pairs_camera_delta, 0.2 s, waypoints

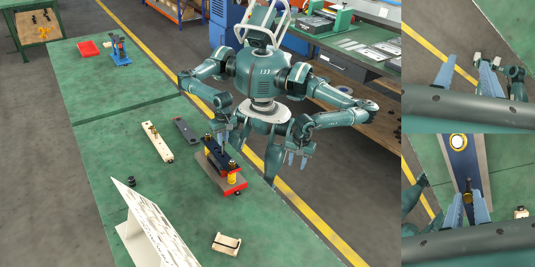R 97 34 1367, 4 79 61, -89 31 -34, 17. L 401 129 1320, 4 79 61, -85 -29 43, 40. Base. Camera 1067, -4 -79 -61

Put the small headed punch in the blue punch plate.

R: position x=-1 y=+9 z=+7 rotation rx=-0.5 ry=+0.0 rz=+0.0 grip=-17 | L: position x=+0 y=+0 z=+0 | base forward=+0 left=+0 turn_left=+0.0
